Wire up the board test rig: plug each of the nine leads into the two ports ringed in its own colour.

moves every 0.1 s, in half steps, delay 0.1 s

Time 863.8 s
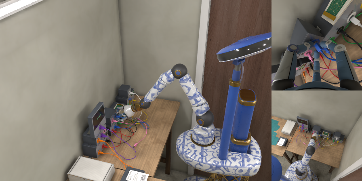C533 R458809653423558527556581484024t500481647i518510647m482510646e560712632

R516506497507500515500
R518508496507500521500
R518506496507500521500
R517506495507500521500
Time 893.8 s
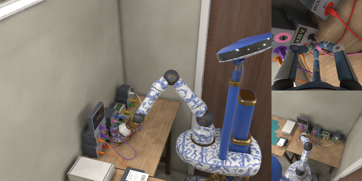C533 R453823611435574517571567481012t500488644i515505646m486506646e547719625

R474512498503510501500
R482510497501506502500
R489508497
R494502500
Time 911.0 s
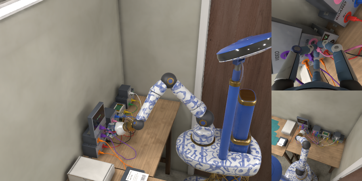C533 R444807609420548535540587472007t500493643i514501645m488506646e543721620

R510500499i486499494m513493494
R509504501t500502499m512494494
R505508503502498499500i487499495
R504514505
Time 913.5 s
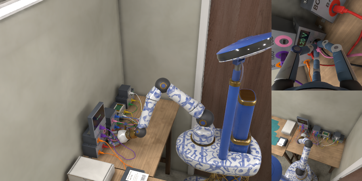C533 R445827611418548530542587476008t500493643i514501646m488506646e534733625

R500506500
hold
hold
hold
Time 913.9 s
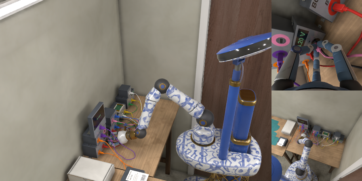C533 R445828611417547530542588477008t500493643i514501646m487506646e533734625

R500502500502498499500t500502500i491499497m511495495
Rt500498501i493500498m507497497
R501504502502496499500t500495502i498503500m502500499
R499506503502496499500t500494502i499504500m501501500
R499508503504496499500t500495502m501502500
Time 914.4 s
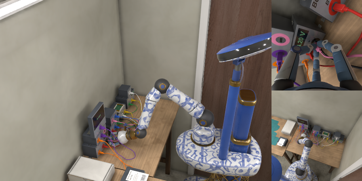C533 R445828611417547529542588479010t500490644i514501646m487506647e533734625

R500506500504496499500t500496502i498505501m502502500
R500504500i497505501m503502500
R500504500500498500500t500499501i496505500
Ri496504499
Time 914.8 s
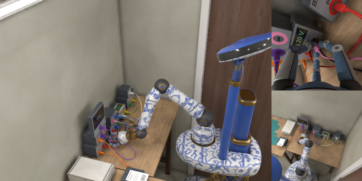C533 R445829611416547528543588482015t500484647i515506647m487508647e533734626

Rt500501500i496502499m502500499
Ri499499499
Rt500503500
R498500501499500498500t500501499i502498500m500500499
R499500503499500492500i502499500
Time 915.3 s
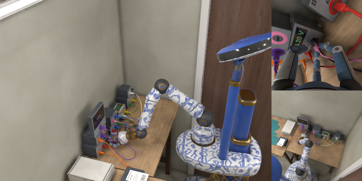C533 R445830611416547527543588482014t500483648i511509647m488508647e533735626

R499500503499500484500t500501498i502499500m499500499
R500498500499500477500t500502499i502499500
R500496500500500475500t500503499
R500496500500500475500m499500501
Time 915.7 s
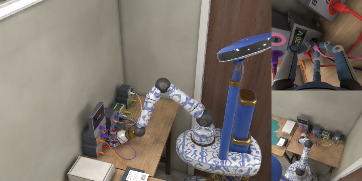C533 R445829611421555527552584481016t500483647i514508647m487508646e535731624

R497496499499500477500t500504499
R497496499500500479500
R499498498500502485500t500502499m502498500
R499498498498500492500t500504498i495497498m503498498
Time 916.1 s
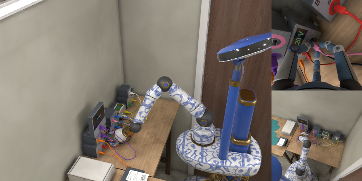C533 R445829611431567527564574481018t500483647i515508647m486508647e537727620

Ri494497497m505497497
R499500503496500501500m504498498
R498500501497500505500
R500500500498500507500
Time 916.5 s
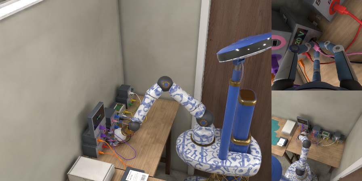C533 R445829611433569526566572480016t500484647i514508647m487508646e537727620

hold
R500500500499500503500
hold
hold
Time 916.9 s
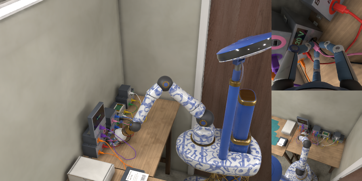C533 R445829611430567525564574479016t500484646i514508646m487508646e537727621

R501502502502500506500
R501504502504500511500
R503504501507500515500
R502504499507500517500i496498499
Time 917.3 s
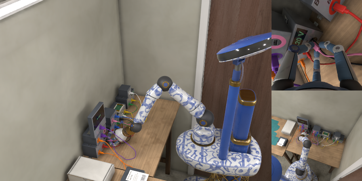C533 R445829611428564526561577480016t500484646i514508646m487508646e537728622

R502504499506500519500
R502502499506500519500
R502500499505500515500
R499500498504500513500
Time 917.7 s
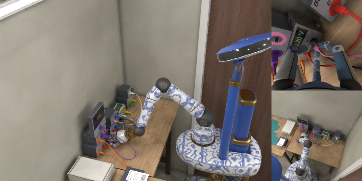C533 R446829611420553529551585484015t500485646i514507647m487507646e534731623

hold
R500500500501500504500
hold
hold
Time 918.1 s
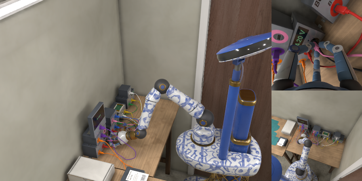C533 R445829611417548530546588486014t500485646i514507647m487507646e533733623

hold
R502500499500498500500m502499499
R502502499502496499500
R500502500502496499500t500501500
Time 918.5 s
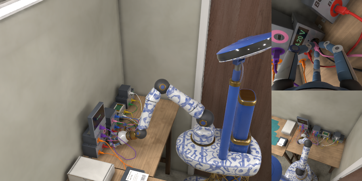C533 R446829611417547529545588486014t500485646i514507647m487507646e533733623

R499502498502496499500i497499499
R500500500502496499500
R500500500
R500500500500498500500
